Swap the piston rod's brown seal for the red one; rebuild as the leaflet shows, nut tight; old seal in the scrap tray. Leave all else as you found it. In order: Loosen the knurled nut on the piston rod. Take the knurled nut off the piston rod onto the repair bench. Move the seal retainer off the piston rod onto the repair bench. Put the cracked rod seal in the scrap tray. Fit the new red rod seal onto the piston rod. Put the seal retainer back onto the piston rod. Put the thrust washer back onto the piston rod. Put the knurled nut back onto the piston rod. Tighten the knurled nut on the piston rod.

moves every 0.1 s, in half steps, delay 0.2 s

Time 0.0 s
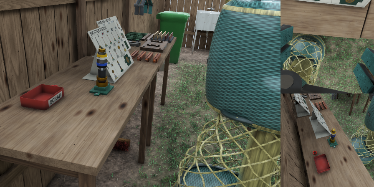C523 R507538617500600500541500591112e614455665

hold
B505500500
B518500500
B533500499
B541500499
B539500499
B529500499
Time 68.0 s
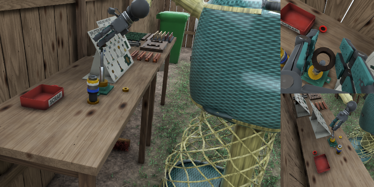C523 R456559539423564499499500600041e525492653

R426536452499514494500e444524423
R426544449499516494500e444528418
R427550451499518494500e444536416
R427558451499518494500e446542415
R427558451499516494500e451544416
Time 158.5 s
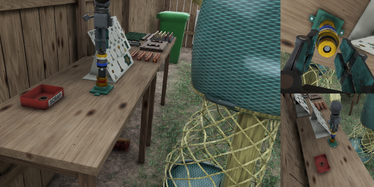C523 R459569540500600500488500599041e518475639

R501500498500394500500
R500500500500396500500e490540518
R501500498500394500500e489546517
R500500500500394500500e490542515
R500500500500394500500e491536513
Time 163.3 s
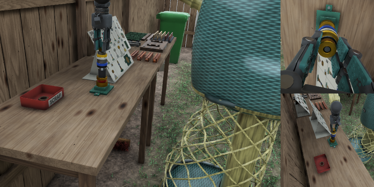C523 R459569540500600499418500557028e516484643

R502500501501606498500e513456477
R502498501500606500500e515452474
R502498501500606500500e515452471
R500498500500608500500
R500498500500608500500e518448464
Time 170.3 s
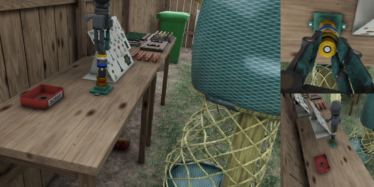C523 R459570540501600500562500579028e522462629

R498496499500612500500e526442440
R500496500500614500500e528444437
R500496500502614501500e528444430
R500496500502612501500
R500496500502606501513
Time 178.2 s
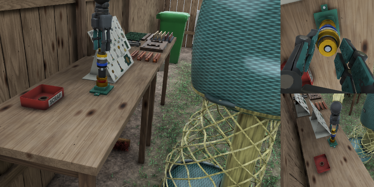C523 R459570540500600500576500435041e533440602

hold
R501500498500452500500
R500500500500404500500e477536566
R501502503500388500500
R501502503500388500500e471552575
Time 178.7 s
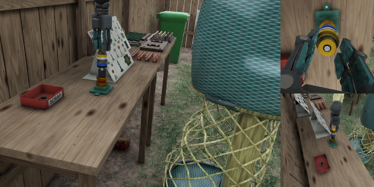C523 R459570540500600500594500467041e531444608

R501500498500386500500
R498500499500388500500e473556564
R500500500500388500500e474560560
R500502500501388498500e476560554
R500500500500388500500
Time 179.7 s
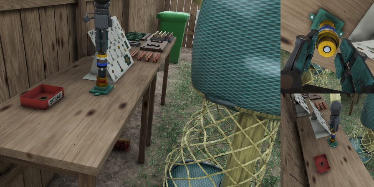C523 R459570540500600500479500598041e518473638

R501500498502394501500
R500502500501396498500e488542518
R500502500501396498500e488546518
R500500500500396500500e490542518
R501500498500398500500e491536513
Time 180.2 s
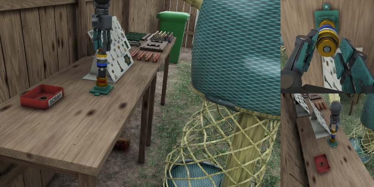C523 R459570540500600500406500534041e515486644

R501500498500398500500e490536510
R500500500500398500500e492536512
R500500500500396500500e493532510
R500500500500400500481e493532507
R500500500500436500500
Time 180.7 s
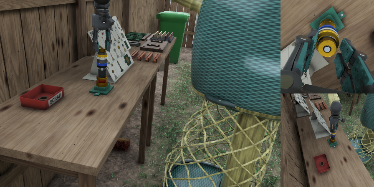C523 R459570540500600500420500441041e513495647

hold
hold
hold
hold
R500500500500544500490e502486497
R500500500500588500500e504474491
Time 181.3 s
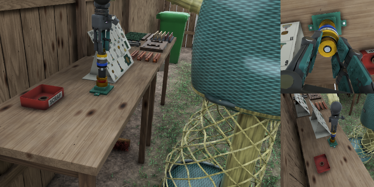C523 R459570540500600500439500421029e512498648

R500500500500602500500e507468490
R500500500500604500500e508464488
R498500499500604500500e507462486
R498500499500602500500e507464486
R498500499500602500500e508462484
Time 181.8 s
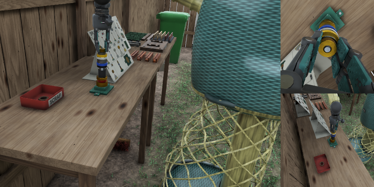C523 R459570540500600500400500490029e514489645

R498500499500604500500e510460482
R498498499500604500500e509460480
R498498499500602500500
R497498501500602500500e512456475
R497498501500602500500e512458475
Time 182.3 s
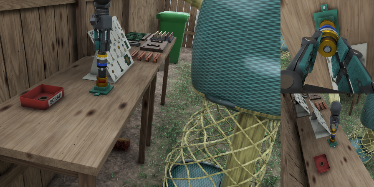C523 R459570540500600500444500583029e517478640

R497498501500604500500e513454470
R497498501500602500500e514452469
R497498501500588500500
R497498501502572501500e514464473
R497498501502568501500
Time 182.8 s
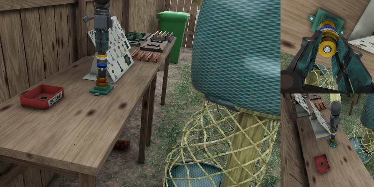C523 R459571540500600500527500596029e521466633

R497498501500566500500e512466472
R497498501502566501500e512468472
R497498501502566501500
R497498501500566500500
R497496501500568500500e515464464
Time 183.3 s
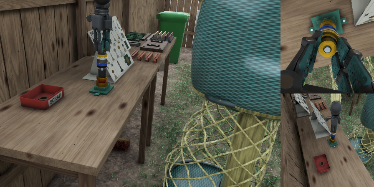C523 R459571540500600500579500561029e524458626

R497496501502568501500
R498496499502564501500e516468462
R498496499502552501500
R500500500500496500500
hold
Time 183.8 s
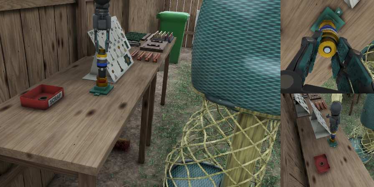C523 R459571540500600500600500505029e527450617

hold
hold
hold
R500500500500502500500
R500500500500508500500
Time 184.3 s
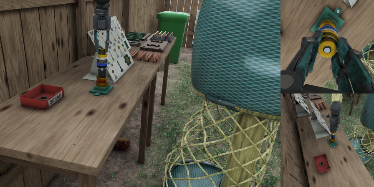C523 R459571540500600500599500514029e527451618

R500500500500514500500
R500500500502518501500e503494492
R500500500502516501500
R500500500500512500500
R500500500500510500500
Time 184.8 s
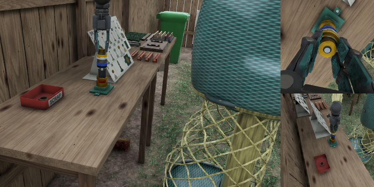C523 R459571540500600500600500505029e527450617

R498500499500506500500
R498500499500506500500
R498500499500508500500
R498500499500510500500
R499500497499514502500
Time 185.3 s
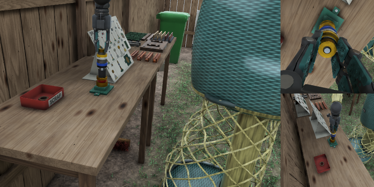C523 R459571540500600500600500500029e528449616

R498500499499514502500
R500500500500514500500
R500500500500516500500
R500500500500516500500
R500500500500516500500
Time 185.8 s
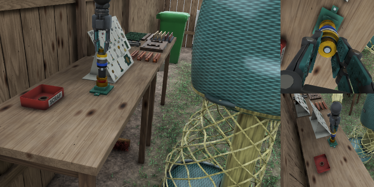C523 R459571540500600500599500488028e529447614

R500500500500516500500
R500500500500516500500
R500500500500516500500e501494491
R500500500500514500500
R500500500500512500500
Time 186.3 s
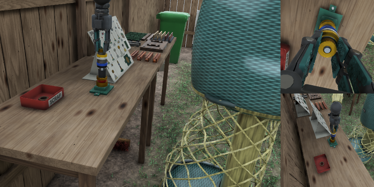C523 R459571540500600500597500477029e530446612

R500500500502510501500
R500500500502510501500
R500500500500510500500
hold
R500500500500508500500
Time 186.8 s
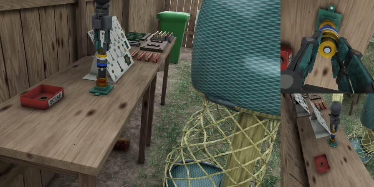C523 R459571540500600500596500471029e530445610

R500500500500510500500
R500500500500510500500
R500500500500510500500
R500500500500510500500e507490483
R498498499500508500500e508490481
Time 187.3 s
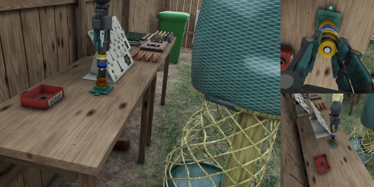C523 R459571540500600500594500466029e530444609

R500498500502510501500e509488477
R500498500502512501500e511484473
hold
hold
R500498500500504500517
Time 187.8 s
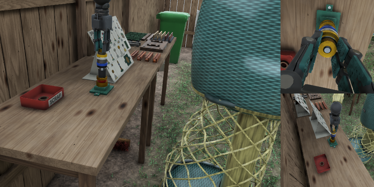C523 R459571540500600500592500460029e532442604

hold
hold
hold
R500500500500500500540
R500490500500500500540
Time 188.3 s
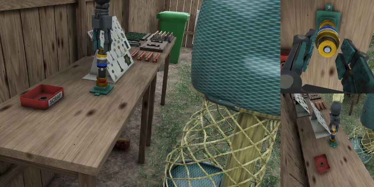C523 R459571540500600500591500459046e532441604

R500478500500500500540
R501458498499500502531
R501440498
R500432500e528478512
R500436500e523484513
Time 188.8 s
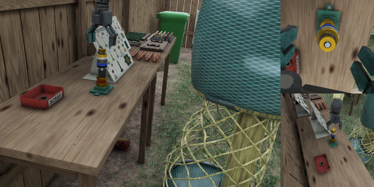C523 R459562540500600500591500459112e537438605

R500452500e518488510
R500470500e509492504
R501486498
hold
hold
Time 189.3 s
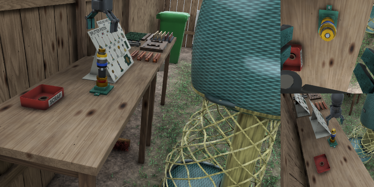C523 R459551540500600500591500459112e541434607

hold
hold
hold
hold
hold
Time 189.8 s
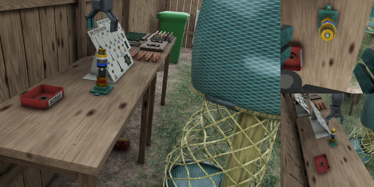C523 R459551540500600500591500459112e541434607

hold
hold
hold
hold
hold
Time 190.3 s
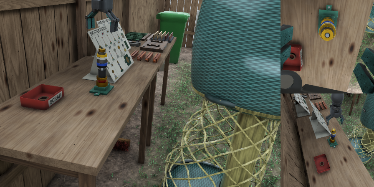C523 R459551540500600500591500459112e541434607

done
